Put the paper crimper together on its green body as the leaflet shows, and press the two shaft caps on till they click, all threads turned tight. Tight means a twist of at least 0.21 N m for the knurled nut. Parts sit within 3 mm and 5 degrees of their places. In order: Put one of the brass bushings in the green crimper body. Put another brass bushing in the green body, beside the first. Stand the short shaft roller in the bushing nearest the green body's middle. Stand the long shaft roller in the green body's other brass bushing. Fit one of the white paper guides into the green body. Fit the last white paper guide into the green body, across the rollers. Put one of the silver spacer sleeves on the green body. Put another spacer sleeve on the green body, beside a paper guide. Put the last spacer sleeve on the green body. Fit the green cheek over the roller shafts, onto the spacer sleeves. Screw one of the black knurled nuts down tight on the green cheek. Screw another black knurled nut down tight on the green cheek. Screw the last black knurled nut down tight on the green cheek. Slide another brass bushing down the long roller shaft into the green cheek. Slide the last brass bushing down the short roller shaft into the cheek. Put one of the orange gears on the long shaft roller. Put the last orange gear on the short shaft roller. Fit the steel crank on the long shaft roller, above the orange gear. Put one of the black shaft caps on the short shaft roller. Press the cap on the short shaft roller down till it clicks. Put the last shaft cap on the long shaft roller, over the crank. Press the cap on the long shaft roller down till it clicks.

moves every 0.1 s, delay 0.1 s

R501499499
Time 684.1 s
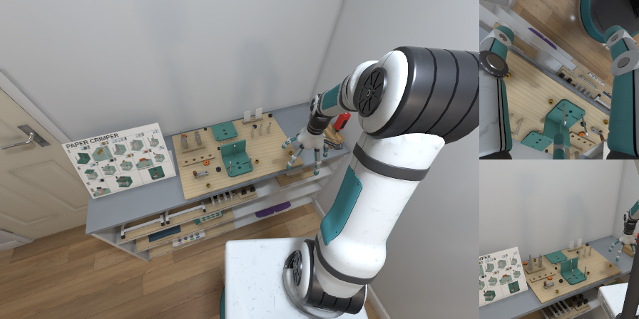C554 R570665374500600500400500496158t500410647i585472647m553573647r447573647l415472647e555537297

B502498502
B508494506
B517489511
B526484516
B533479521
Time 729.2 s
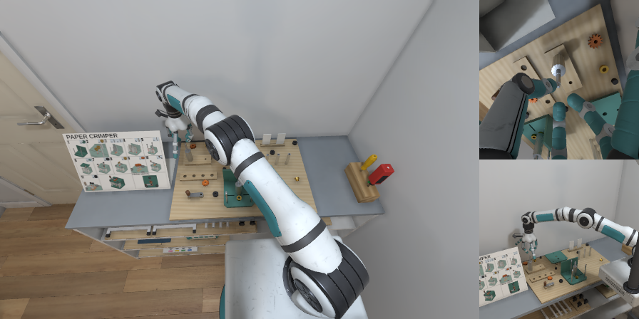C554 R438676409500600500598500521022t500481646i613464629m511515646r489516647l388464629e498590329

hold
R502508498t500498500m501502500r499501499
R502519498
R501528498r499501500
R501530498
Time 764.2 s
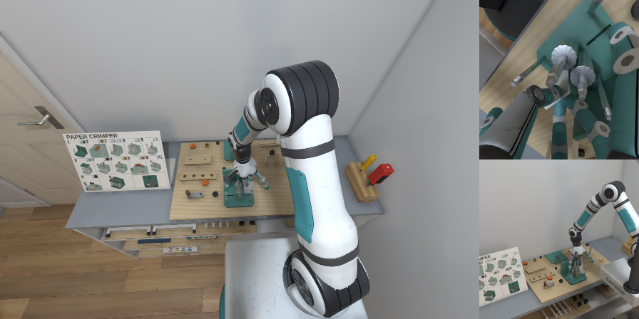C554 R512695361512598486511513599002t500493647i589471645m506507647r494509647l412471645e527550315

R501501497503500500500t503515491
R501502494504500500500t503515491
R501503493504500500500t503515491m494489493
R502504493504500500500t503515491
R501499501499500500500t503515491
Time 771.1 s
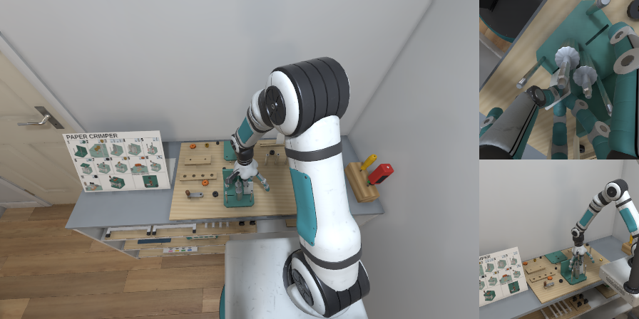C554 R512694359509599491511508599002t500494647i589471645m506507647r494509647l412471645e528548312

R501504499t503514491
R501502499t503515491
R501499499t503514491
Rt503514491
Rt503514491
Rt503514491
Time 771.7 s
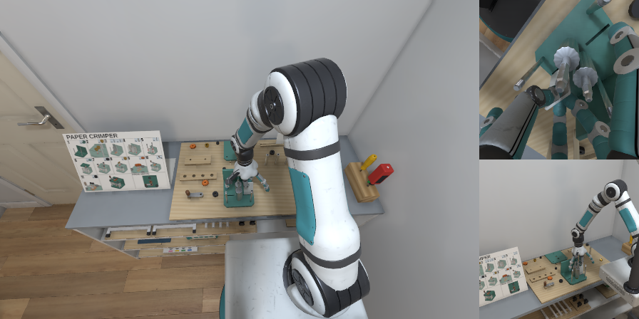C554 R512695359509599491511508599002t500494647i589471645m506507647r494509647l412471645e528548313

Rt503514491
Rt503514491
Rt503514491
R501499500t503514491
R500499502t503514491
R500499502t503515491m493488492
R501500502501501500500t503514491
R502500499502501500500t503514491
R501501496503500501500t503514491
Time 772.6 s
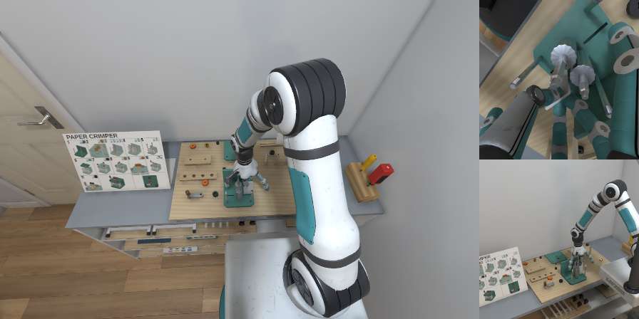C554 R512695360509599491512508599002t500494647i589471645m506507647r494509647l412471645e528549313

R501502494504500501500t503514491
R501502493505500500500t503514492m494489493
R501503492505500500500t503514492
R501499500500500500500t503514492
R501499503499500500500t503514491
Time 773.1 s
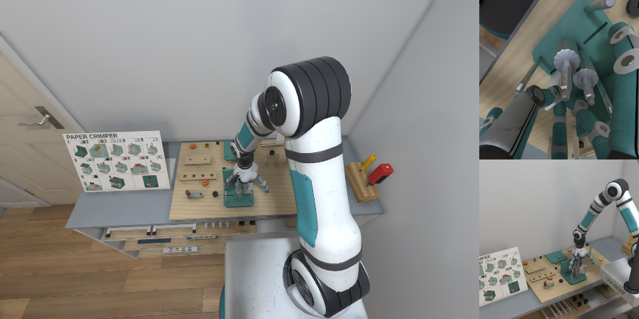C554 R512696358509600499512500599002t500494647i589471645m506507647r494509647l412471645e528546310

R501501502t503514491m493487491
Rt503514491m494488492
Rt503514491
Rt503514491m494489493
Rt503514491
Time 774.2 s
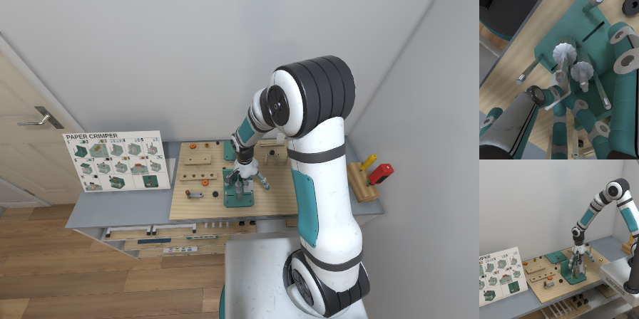C554 R512692360509599494512505599002t500494647i589471645m506507647r494509647l412471645e529546310

R500499500t503514491
Rt503514491
R501499499t503514491
R501500498t503514492
R501502497t503514492
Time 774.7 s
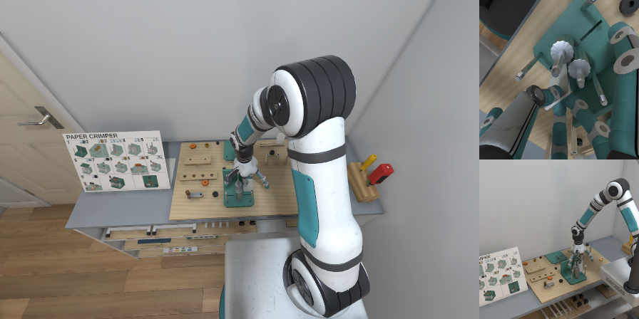C554 R512691361509599493512505599002t500494647i589471645m506507647r494509647l412471645e529546310

R501503496t503514491
R501503496500499501500t503514491m493487491
R501503496t503514491
R502503496t503514491m493488492
R502504497t503514491m494489492
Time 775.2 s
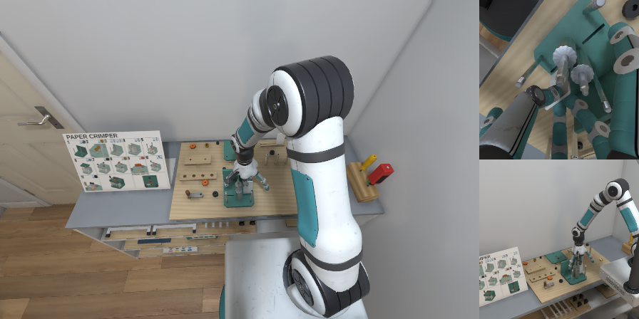C554 R512693359508599493511506599002t500493647i589471645m506507647r494509647l412471645e528546310

R501504499t503514491
R501504500t503514492m493488492
R501504500t503514492
Rt503514492
Rt503514491
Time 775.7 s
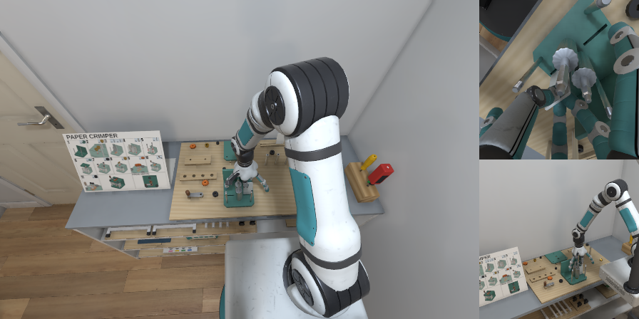C554 R512696359508599493511506599002t500494647i589471645m506507647r494509647l412471645e528548312

R501499498t503514491
Rt503514491
Rt503514492
Rt503514492
Rt503514492
Rt503514491
R501500500t503514491
R501500502t503514491
R500499504t503514491r505490494
R500499503t503514492
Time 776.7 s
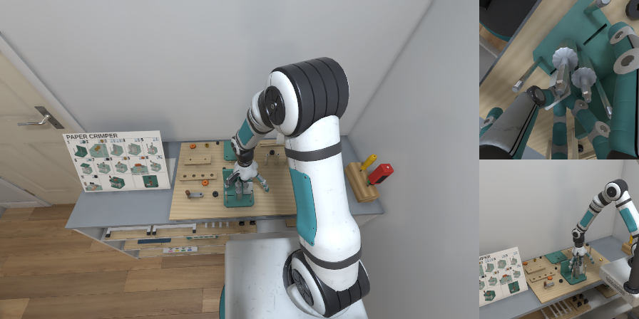C554 R512695360508599493511506599002t500494647i589471645m506508647r494510647l412471645e528548312

R501500501t503514492
R501501498502500500500t503514492
R501502495504500501500t503514491
R501503493505500501500t503514491m494488492
R501499500500500500500t503514492
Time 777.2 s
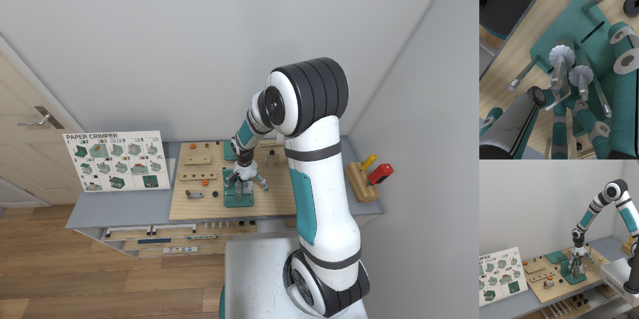C554 R511696360508600496511503599002t500494647i589471645m506508647r494510647l412471645e528547312

Rt503513492
R501501502t503514491m493488492
Rt503514491
Rt503514492m494488493
Rt503514492
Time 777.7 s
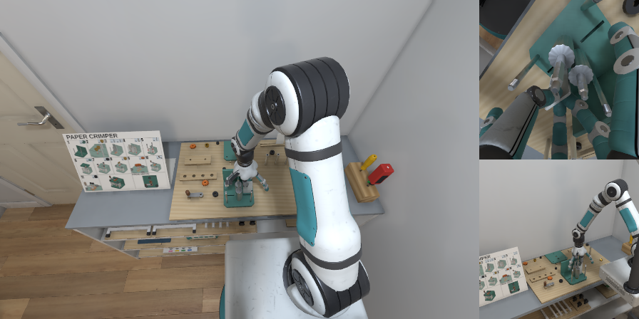C554 R512696360508600496511503599002t500494647i589471645m506508647r494509647l412471645e528547312

Rt503514491m493488492
R501501497502500500500t503514491
R501502495503500500500t503514491r506490494
R501503493504500500500t503514492
R501504493505500500500t503514492m494488493
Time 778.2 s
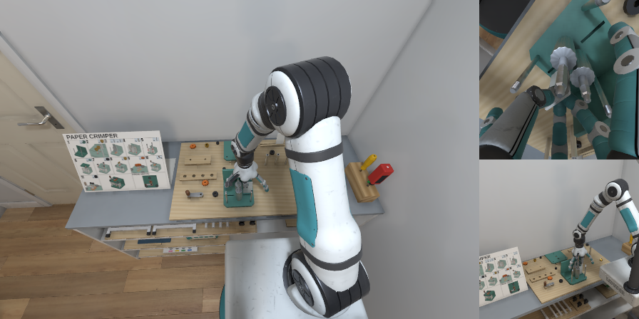C554 R511696360508600499511500599002t500494647i589471645m506507647r494509647l412471645e528547311

R501499500499500500500t503514492
Rt503514492
Rt503514491m493487491
Rt503514491m494488492
R501500499t503514491
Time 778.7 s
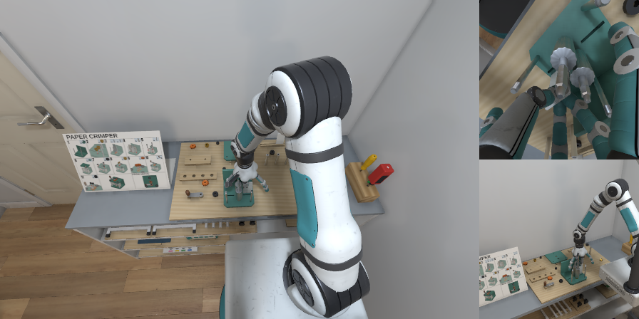C554 R511695359508600499511500599002t500494647i589471645m506507647r495509647l412471645e528547310

Rt503514491
R501499499t503514491
R501495499499500500500t503514491
R501491499497500500500t503514491
R501489502497500500500t503514492m493488492
R501490503t503514492
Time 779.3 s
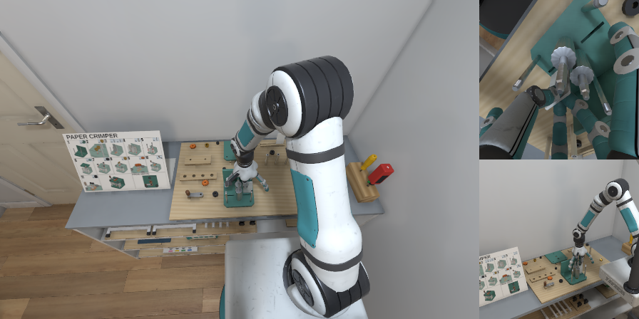C554 R512693360508600496511503599002t500494647i589471645m507507647r495509647l412471645e529546310

R501494502t503514492
Rt503514491
Rt503514491
Rt503514491
Rt503514491
R501501499499500500500t503514491
R501503498t503514491
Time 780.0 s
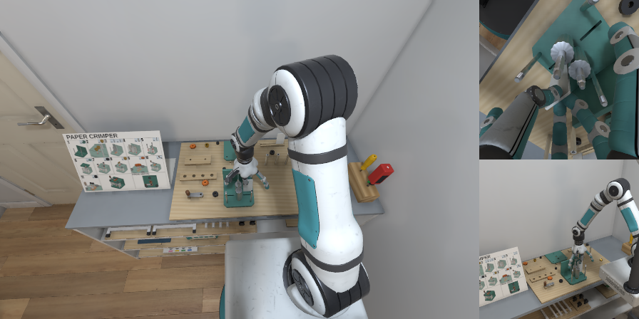C554 R512691361508600495511504599002t500493647i589471645m507507647r495509647l412471645e529545309

R501505497498500500500t503514492
R501505497t503514492
R501504498499500499500t503514492
R501504499t503514491
R501504499t503514491
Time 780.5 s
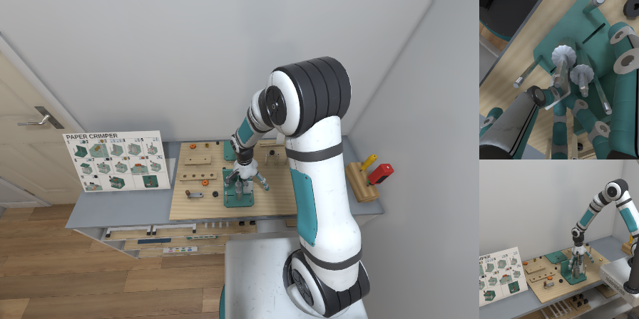C554 R512694360509599493511506599002t500493647i589471645m507507647r495509647l412471645e528547311

R501504499t503514491
R501502499t503514491
R501499499t503514491m493489492
Rt503514491
Rt503514491m493488492
Rt503514492m493489493
Rt503514492
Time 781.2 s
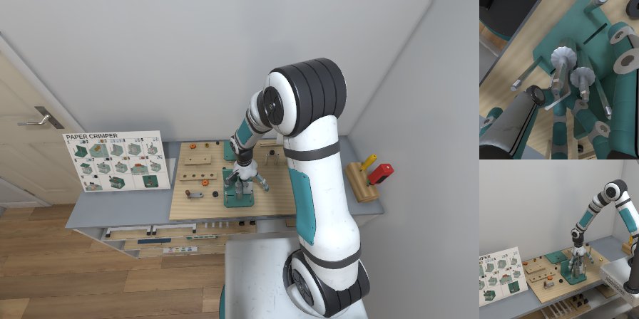C554 R512695360509599492511507599002t500494647i589471645m507507647r495509647l412471645e527548312

Rt503514492m493488492
Rt503514491
Rt503514491r505490493
R501499500t503514491
R501499502t503514492
Rt503514492
R501500499501500501500t503514492
R501501496503500501500t503514491
R501502494504500500500t503514491
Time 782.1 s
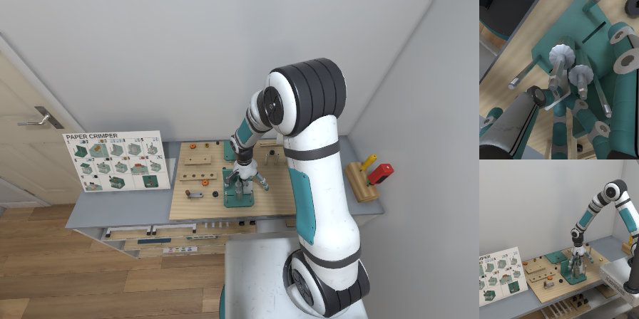C554 R512695360509599493511506599002t500494647i589471645m507507647r495509647l412471645e528548312

R501503493505500500500t503514491
R501499500500500500500t503514492
Rt503514492
Rt503514491
Rt503514491
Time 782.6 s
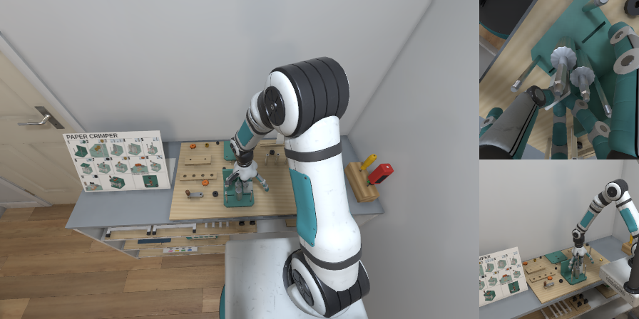C554 R512695360509600496511503599002t500494647i589471645m506507647r494509647l412471645e528547312

Rt503514491r505490494
Rt503514491
R501499499t503514491
R501491500497500500500t503514491
R501479501494500500500t503514491
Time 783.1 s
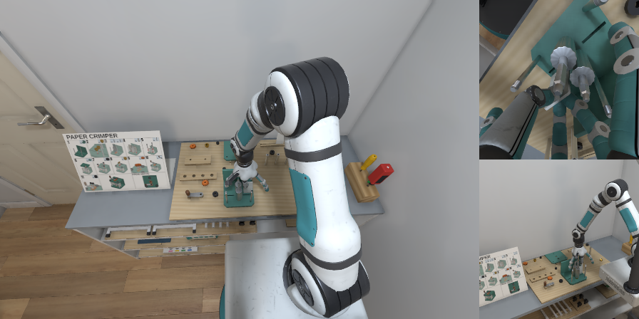C554 R512695360509599495511504599002t500493647i589471645m506507647r494509647l412471645e528547311

R501472502494500500500t503514491
R501472501t503514491
R501482500t503514491
Rt503514491
R501499500t503514491
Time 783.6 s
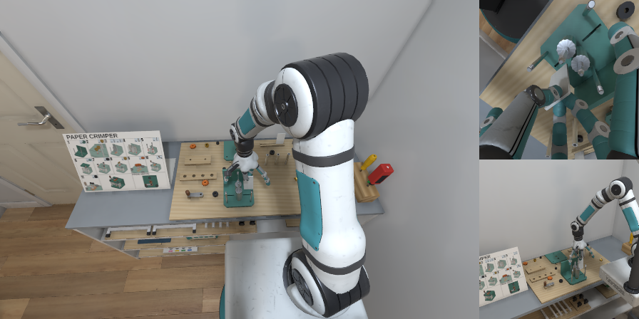C554 R512684361509599489511510599002t500493647i589471645m506507647r494509647l412471645e530544307

Rt503514491
Rt503514492
Rt503514492
R501502498500500501500t503514492
R501510497500500502500t503514491r505491494
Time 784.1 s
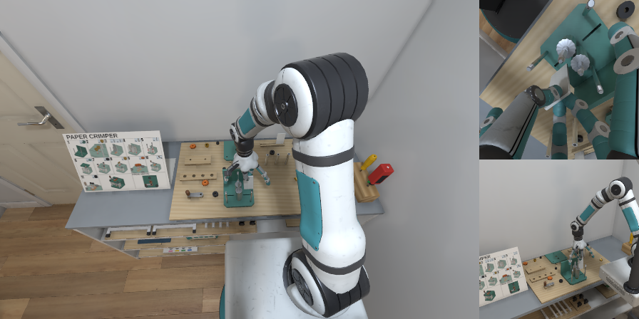C554 R512684361509599489511510599002t500493647i589471645m506507647r494509647l412471645e530544307

R501517497499499503500t503514491
R502520496499499503500t503514491
R502516496499499503500t503514491
R501508497t503514491
Rt503514491
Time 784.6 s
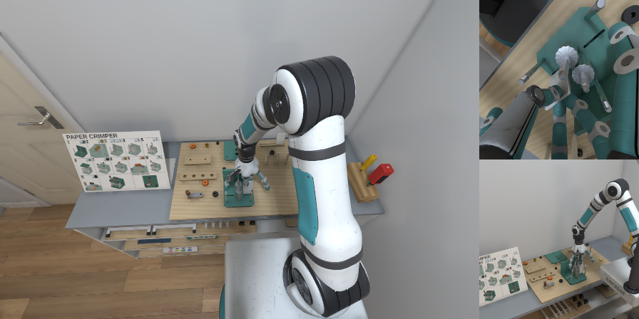C554 R512693359504599487509513599002t500493647i589471645m506507647r494509647l412471645e530547312

R501499499t503514491
Rt503514491
Rt503514492
Rt503514492
R501501498t503514492
R501503498t503514491
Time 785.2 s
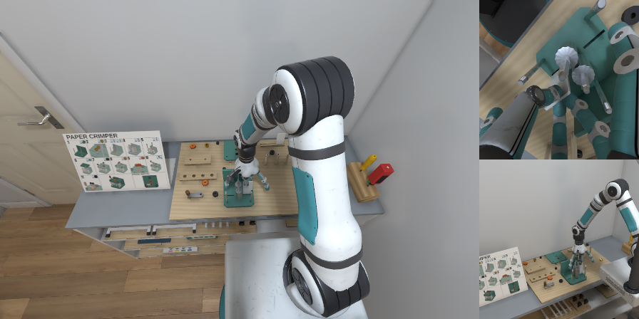C554 R512693359504599487509513599002t500493647i589471645m506507647r494509647l412471645e530547312

R501504499t503514491
R501504499t503514491
R501504499t503514491
R501504499t503514492
Rt503514492r505491495
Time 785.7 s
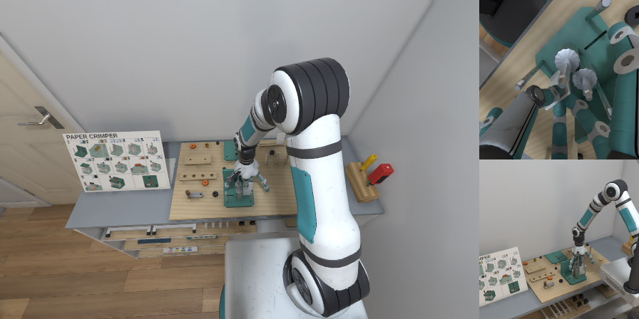C554 R512696359504599487509513599002t500493647i589471645m506507647r494509647l412471645e529549314

R501500499t503514491
Rt503514491
Rt503514491
Rt503514491
R501501497503500500500t503514491
R501501494507500500500t503514491
R501502492508500501500t503514491
R501504493507500501500t503514491
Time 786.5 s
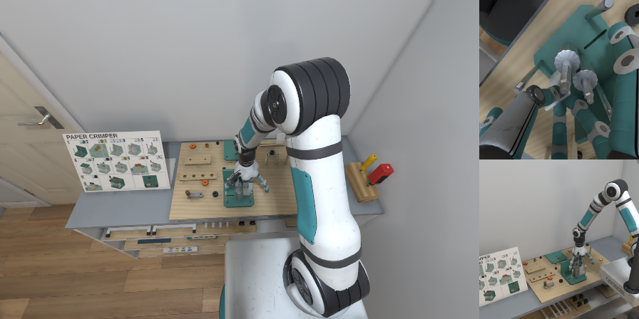C554 R512696358504600492509508599002t500494647i589471645m506507647r494509647l412471645e529547312

R501499500500500500500t503514492r505491494
R501500502t503514492
Rt503514492
Rt503514491
Rt503514491
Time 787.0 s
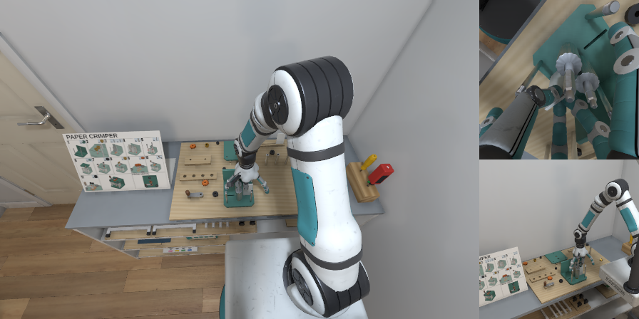C554 R512696358504600494509505599002t500493647i589471645m506507647r494509647l412471645e529547311

Rt503514491
Rt503514491
R501499500t503514491
Rt503514491
R501500498501501500500t503514492
R501502496503501500500t503514492
R501502495505500500500t503514492
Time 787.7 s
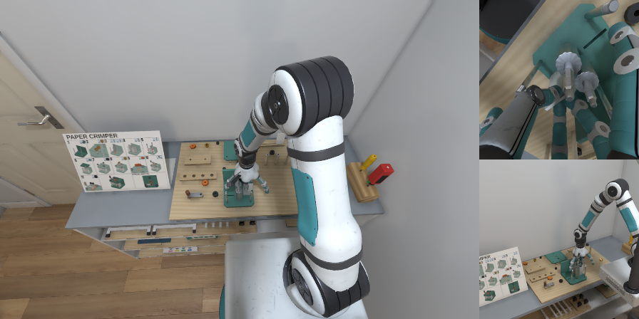C554 R512696358504600495510505599002t500494647i589471645m506507647r494509647l412471645e529547311

R501501496t503514491
R501500497t503514491
Rt503514491
Rt503514491
Rt502512493m494490493r504492495
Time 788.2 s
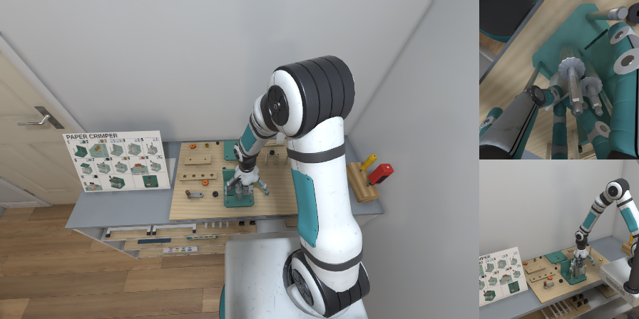C554 R512697357504600499510500600002t500494647i589471645m506507647r494509647l412471645e529546310

Rt501505497m497496497r502497498
Rt500499500m501500500r500501500
hold
Rm500501500r499500500
Rt500500499m500501499r499500499
Rt500498499i503499499m501502499r499501499l497499499
Rt500492499i508497496m503504499r497504499l492497496
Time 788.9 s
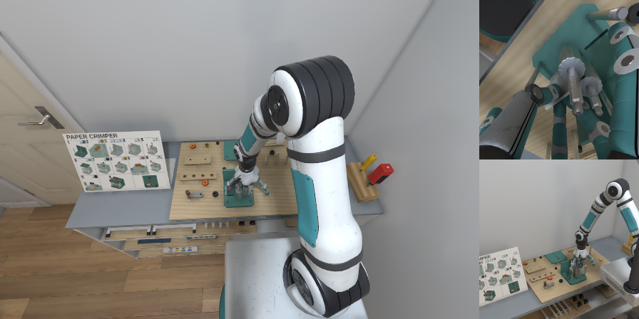C554 R512697357504600499510500600007t500491648i589471645m508509647r493511647l412471645e529546310

Rt500491499i515495491m503505500r496504500l487496493
Rt500494500i515495490m501503500r497503500l487496492
Rt500498500i514496490r499500500l488496492
Ri509497493l490497493
R501498499t500501500i506498495l492497494
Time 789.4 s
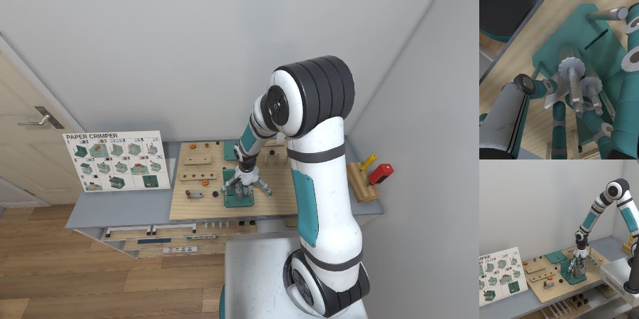C554 R512697357504600499510500600018t500483646i608465633m510513646r490514646l395466635e529546310

R501490499l495498495
R501481500
R506472507500499501500l498500498
R512466516500498501500l498500498
R521470530500496501500
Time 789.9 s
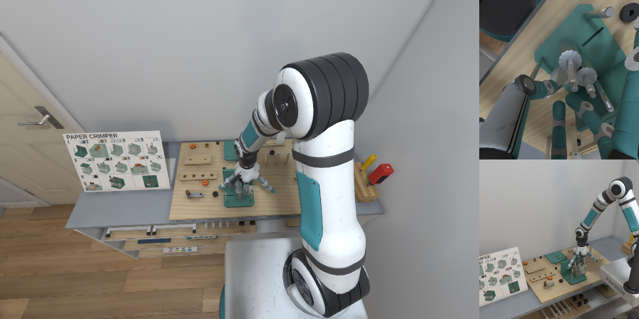C554 R513690358504600499509500600017t500484646i612464630m510513646r490514646l391464632e531543306

R527480543500495500500
R531488549500495500500l498499498
R532492550500494500500
R533493549500494501500l495498496
R532494549500494501500l494498494
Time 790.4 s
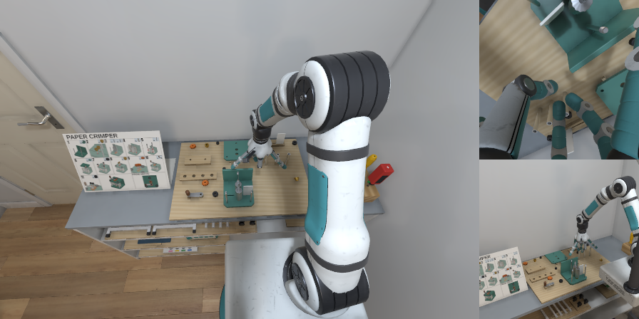C554 R528680383502600499499501600017t500484646i612464630m510513646r490514646l392465634e540546313

R532496550501494500500l496499496
R532497550501494500500
R532498549501494500500
R533499549501494500500
R533501550501494501500
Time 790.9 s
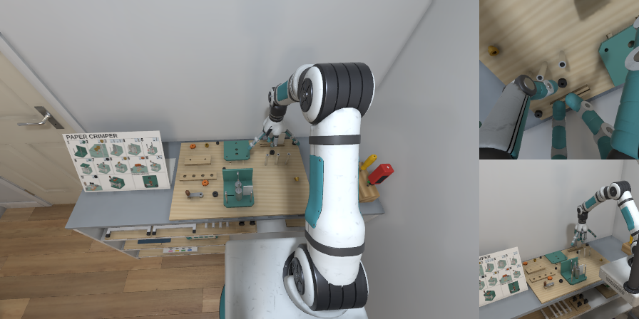C554 R543678407501600499489501599017t500484646i612464630m510513646r490514646l387464629e546556325

R532503550501495501500
R530507547501495500500
R528510543501495500500
R520515530501496500500
R510518515
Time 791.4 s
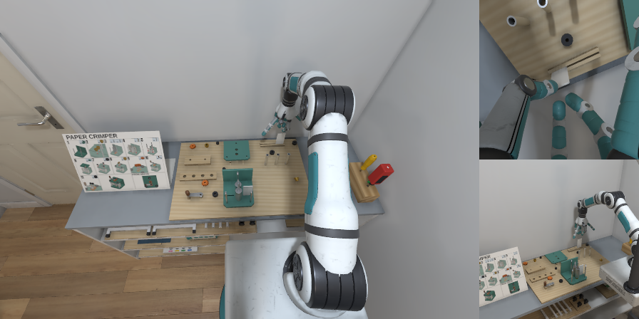C554 R561682435500600499478501597017t500484646i612464630m510513646r490514646l387464629e554582342

R503512505
hold
R500499499
hold
R500500499t500498500m501501500r499501500
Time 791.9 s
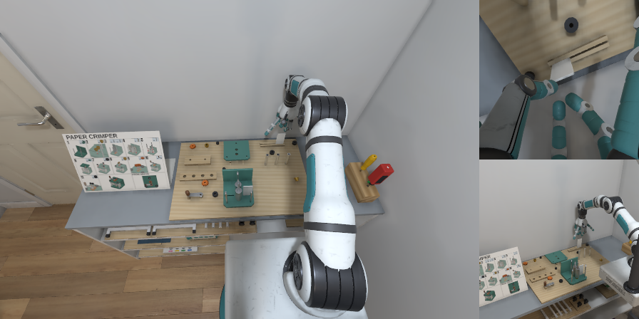C554 R562687438500600500477500597017t500484646i612464630m510513646r490514646l387464629e555585343

R500508499t500496500m502503500r498502500
R501518498500501500500
R501524498t500498500
R501525498
R500517498
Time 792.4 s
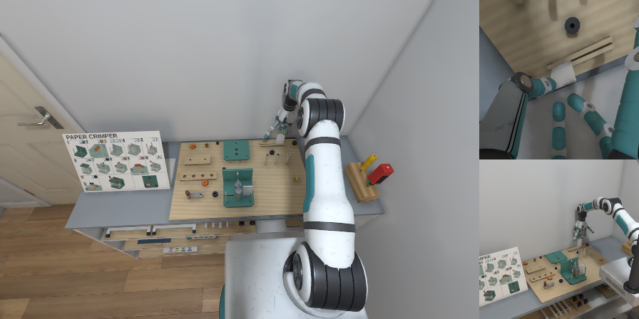C554 R562694438500600500478500597023t500480646i612464630m512516646r488515646l387464629e555589345

hold
hold
hold
R501499499t500501500m500499500r501500500
Rt500504500m498497500r503497500
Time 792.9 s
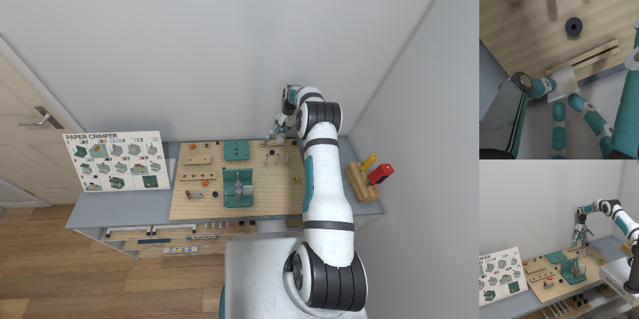C554 R562698437500600500478500597024t500480646i612464630m512516646r488516646l387464629e555591345

Rt500505500m497496500
Rt500505500m497496500r503496500
Rt500505500m497496500r503496500
Rt500505500m497496500r503496500
Rt500505500m497496500r503496500
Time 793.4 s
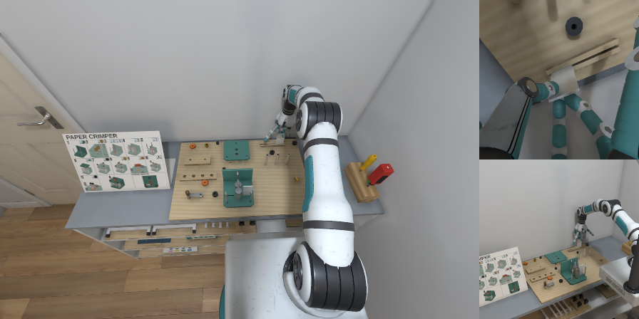C554 R562698437500600500478500597011t500487647i612464630m508511647r492511647l387464629e555591345

Rt500505500m497496500r503496500
Rt500505500m496495500r503495500
Rt500499500m499499499r505494502
Rt500503498m497496497r505494500
Rt500508495i498501502m495493495r505494494l503501503
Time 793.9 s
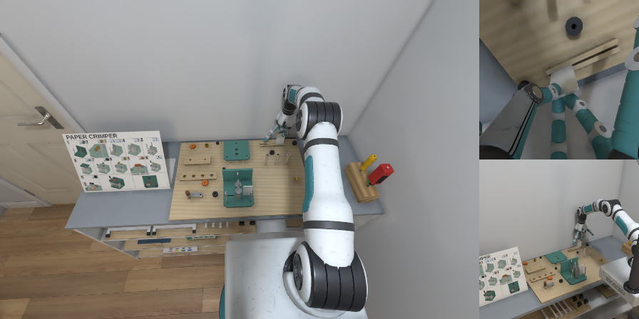C554 R562698437500600500478500597005t500490648i612464630m507509648r494507651l387464629e555591345

Rt500514492i494502505m492490493r507492489l506502505
Rt500515491m491489492r508491489l506502505
Ri494502505m491488492l506502505
Ri494502505l506502505
Rt500513492i494502505r508491493l506502505
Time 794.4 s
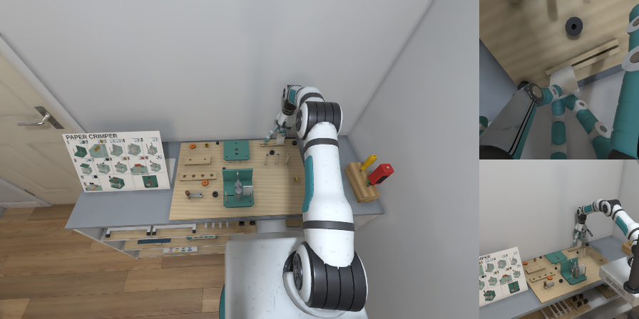C554 R562698437500600500478500598002t500492646i605466636m506508647r494506647l395466636e555591345

Ri494502504l506502504
Ri494502504m492488491l506502504
R500498499i495501503r508492493l507502504
R500490499i495501503r508492494l507502504
R500480498
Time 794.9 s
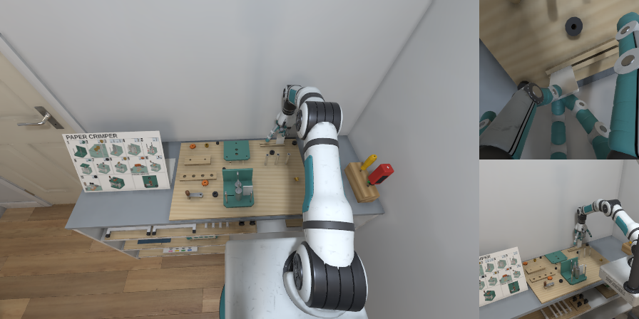C554 R562698437500600500478500598002t500492646i597468641m506508647r494506647l404469642e555591345

R492472488i497501502m491487491l505502503
R481468476
R471468466
R467471460
R465474458r507493495
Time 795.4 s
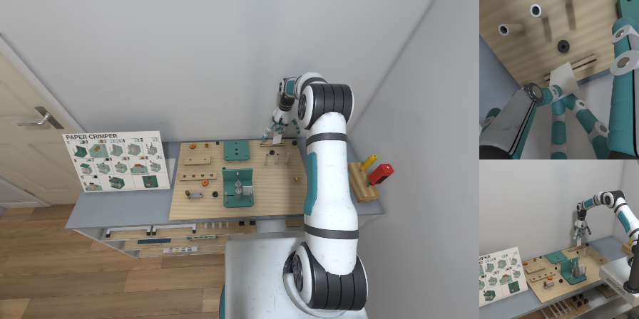C554 R551682424500600500478500597002t500492646i594469644m506508647r494507647l410471645e549569335

R465476457
R465478457
R464479456m490487490
R464480456
R464481456499499501500
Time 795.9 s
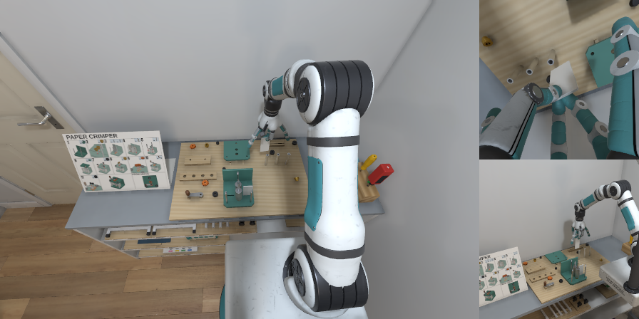C554 R533671404500600501478499597002t500493646i594469644m506508647r494507648l410471645e543553321

R464482456
R463484456
R463485455m489487489r506494495
R463486455
R463489455
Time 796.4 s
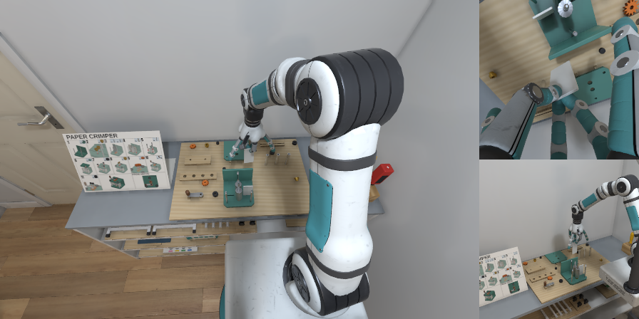C554 R513663380500600500477500597002t500493646i594469644m506508647r494507648l410471645e537540303

R463493455t499514491
R464501457
R467509461
R479516473
R491520488
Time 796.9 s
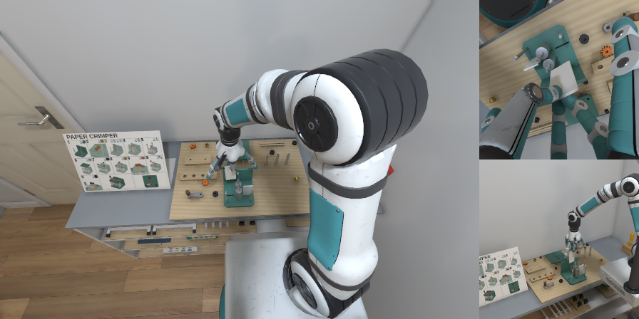C554 R494663359500600500477500597002t500493646i594469644m506508647r494507647l410471645e533535291

R499515497t499513492m488486489
hold
Rt499514492
Rt499514491m488486488
Rt499513491
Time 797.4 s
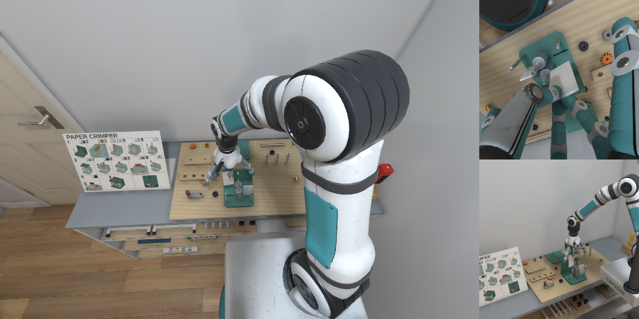C554 R493668357500600500477500597002t500493646i594469644m505508647r494508648l410471645e531536292

R501505500t499513491
R501514502499502500500t499513492m488485488
R500523503497503500500t499513492
R500530504496504500500t498513492
R501533505497505500500t498514491
